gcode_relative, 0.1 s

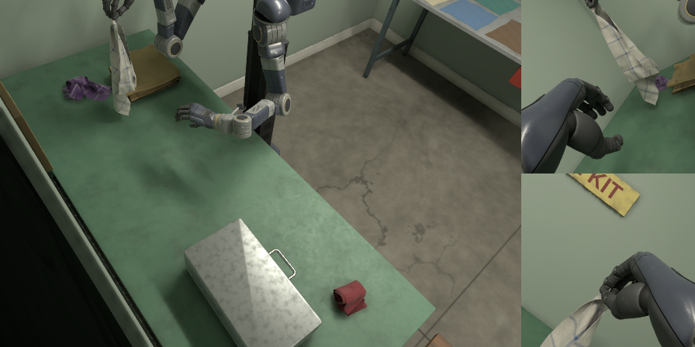R 518 -104 1281, 65 18 -74, 71 19 67, 0, tips 15 49 120, 20 56 125, 3 56 124, -13 53 122, -28 54 110. L 449 200 1004, 34 -57 -75, -37 65 -66, 40, tips 15 -20 124, 21 -74 125, 4 -75 125, -13 -75 121, -27 -77 109. Base. Camera 943 1074 2041, -43 -40 -80, -77 63 10

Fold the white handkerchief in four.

T1 G91 G1 X-0.2 Y1.2 Z0.2
T2 G91 G1 X-0.2 Y0.9 Z-0.1 A0.0 B0.0 C0.0 S39.5
M100 (base) -3.7 24.5 0.0
